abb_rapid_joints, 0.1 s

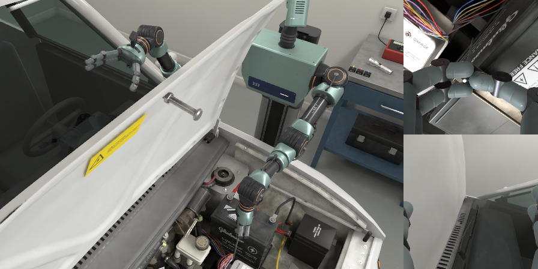R joints 79 10 72 21 -67 67, 796 -278 1475, 98 16 -7, 17 -95 26, 126, tips 0 -75 146, 12 74 147, -12 74 147. L joints 60 -6 39 -3 -94 41, 697 170 907, 8 -1 -100, -81 -58 -6, 0, tips 0 7 128, 12 -6 129, -12 -5 129. Torso joints 709. Camera 1393 377 2059, -63 -36 -69, -53 84 5
T_ROB_R: MoveAbsJ [79.3,10.0,72.3,21.1,-66.5,66.7], vmax, fine, tool0;
T_ROB_R: g_MoveTo 126.1;
T_ROB_R: Set_thumb [0.0,-74.9,145.6];
T_ROB_R: Set_index [11.5,73.6,146.7];
T_ROB_R: Set_middle [-11.5,73.6,146.7];
T_ROB_L: MoveAbsJ [59.7,-6.4,39.0,-3.1,-94.2,40.8], vmax, fine, tool0;
T_ROB_L: g_MoveTo 0.0;
T_ROB_L: Set_thumb [0.0,7.5,128.2];
T_ROB_L: Set_index [11.5,-5.6,128.9];
T_ROB_L: Set_middle [-11.5,-4.8,128.8];
Set_torso [709.2];

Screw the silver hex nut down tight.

T_ROB_R: MoveAbsJ [79.3,10.0,72.1,21.1,-66.4,66.6], vmax, fine, tool0;
T_ROB_L: MoveAbsJ [60.3,-6.2,38.0,-2.9,-93.8,12.7], vmax, fine, tool0;
T_ROB_L: Set_thumb [0.0,6.8,128.3];
T_ROB_L: Set_index [11.5,-5.2,128.8];
T_ROB_L: Set_middle [-11.5,-4.5,129.2];
